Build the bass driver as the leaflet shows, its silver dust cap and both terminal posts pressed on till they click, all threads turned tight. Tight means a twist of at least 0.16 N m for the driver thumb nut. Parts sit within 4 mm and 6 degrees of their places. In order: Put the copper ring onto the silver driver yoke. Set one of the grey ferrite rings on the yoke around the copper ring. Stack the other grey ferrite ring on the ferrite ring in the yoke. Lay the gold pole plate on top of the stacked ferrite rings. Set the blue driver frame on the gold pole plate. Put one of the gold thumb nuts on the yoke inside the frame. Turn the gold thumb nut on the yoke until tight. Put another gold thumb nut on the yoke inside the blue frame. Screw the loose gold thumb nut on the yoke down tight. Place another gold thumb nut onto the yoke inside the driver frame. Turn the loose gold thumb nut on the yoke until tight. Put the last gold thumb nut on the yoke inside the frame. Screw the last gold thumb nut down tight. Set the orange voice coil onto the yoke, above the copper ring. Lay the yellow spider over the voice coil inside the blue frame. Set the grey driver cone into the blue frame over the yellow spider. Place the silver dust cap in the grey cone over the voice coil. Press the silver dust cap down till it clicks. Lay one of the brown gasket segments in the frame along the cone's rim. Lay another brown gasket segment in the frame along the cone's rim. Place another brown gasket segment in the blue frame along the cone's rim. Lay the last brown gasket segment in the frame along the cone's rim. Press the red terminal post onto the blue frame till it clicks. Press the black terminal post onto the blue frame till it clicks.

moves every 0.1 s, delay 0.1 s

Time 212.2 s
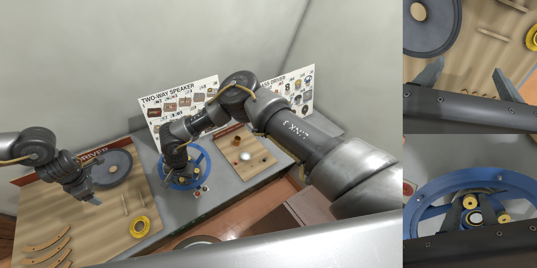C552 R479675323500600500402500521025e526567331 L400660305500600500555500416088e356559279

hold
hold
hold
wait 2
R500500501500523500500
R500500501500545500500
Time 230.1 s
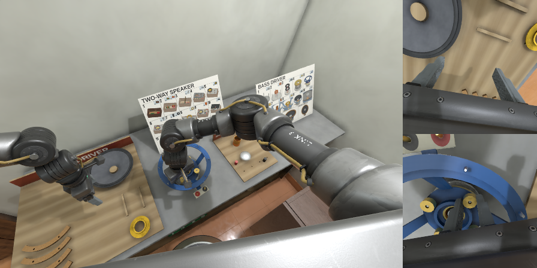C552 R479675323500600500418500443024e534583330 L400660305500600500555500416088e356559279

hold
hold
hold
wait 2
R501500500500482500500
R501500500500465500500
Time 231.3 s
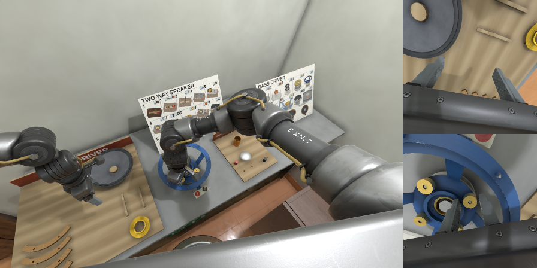C552 R479675323500600500469500405034e533579331 L400660305500600500555500416088e356559279

R500500500500481500500
hold
hold
hold
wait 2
R501500500500512500500
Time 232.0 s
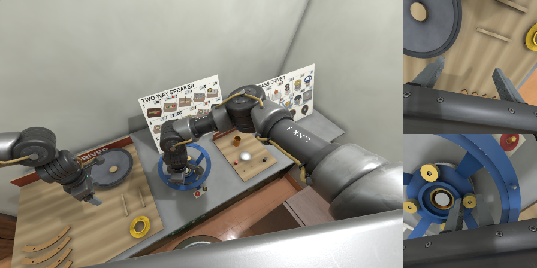C552 R479675323500600500492500400023e532577331 L400660305500600500555500416088e355559279

R501500500500524500500e503504500
R500500500500532500500
R500501500500531500500
R500501500500522500500
hold
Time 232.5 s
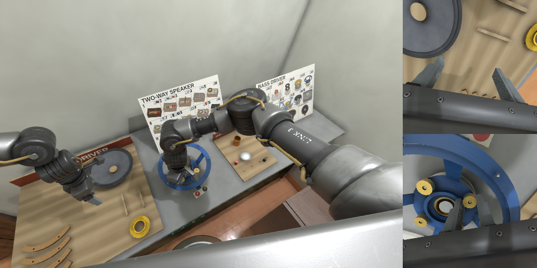C552 R479675323500600500455500410024e533579331 L400660305500600500555500416088e355559279

hold
hold
R500501500500501500510
R500501500500501500509
hold
hold
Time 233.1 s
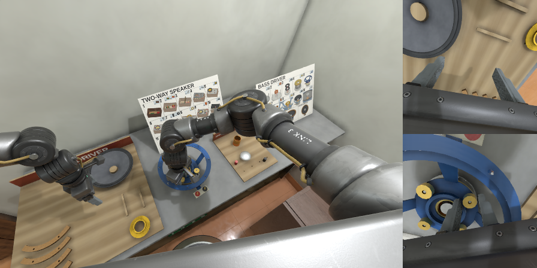C552 R479675323500600500451500413033e533580331 L400660305500600500555500416088e355559279

R501494500
R502485500
R506474505500500500519e508480509
R514467512e513465514
R525467521e525461517
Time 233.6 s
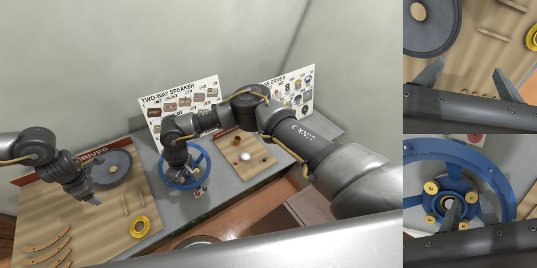C552 R481669324500600500451500413041e534577332 L400660305500600500555500416088e356559279

R536473529
R542481533
R544485536
R544487537
R544490536
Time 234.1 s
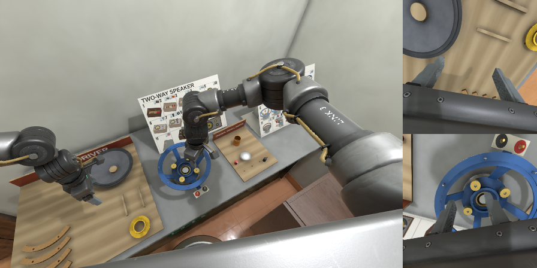C552 R498658339500600500451500413052e551563339 L400660305500600500555500416088e355559278

R544493536
R545497536e537491501
R544501537e533492499
R545505537500501500500e531499498
R544509536
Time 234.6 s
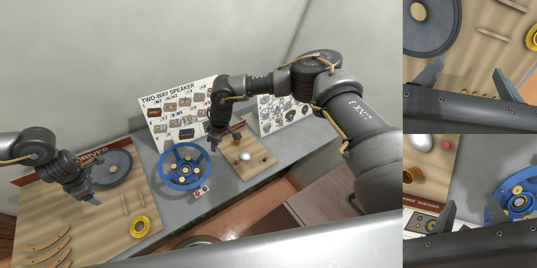C552 R520656356500600500451500413052e570559340 L400660305500600500555500416088e355559279

R544513535
R543515535
R542516535
R538517532
R532519526
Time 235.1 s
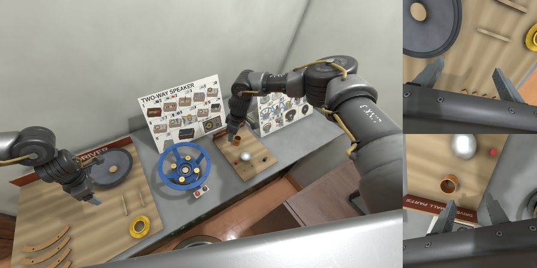C552 R541662373500600499450499413052e580562338 L400660305500600500555500416088e355558279

R522521518
R512521509
R504516503
hold
hold
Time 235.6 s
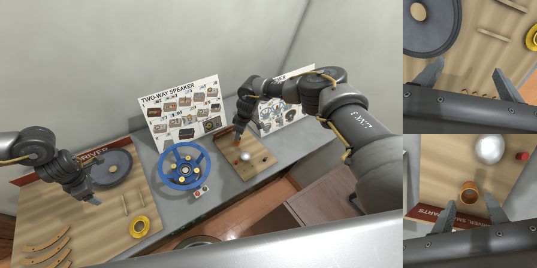C552 R549671379500600499450499413052e579568337 L400660305500600500555500416088e355559278

R500500500
hold
R500501500
R500508501
R500517501501501500500
R500521500
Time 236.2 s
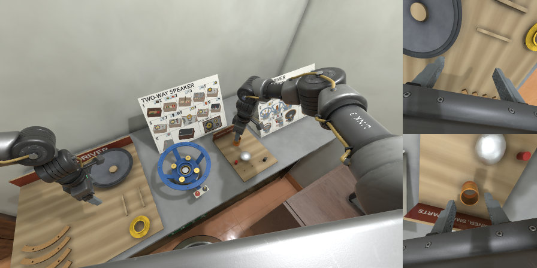C552 R549672380500600500450500413052e578569337 L400660305500600500555500416088e355559279

R500518500
R500510501
hold
hold
R500499499500500500497
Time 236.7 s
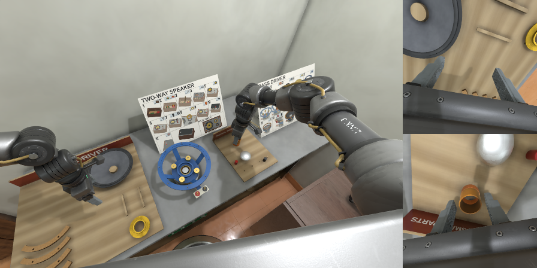C552 R549679380500600500449500414052e576574337 L400660305500600500555500416088e355558279

hold
hold
R500500500500500500497
hold
R500500500500500500497
hold
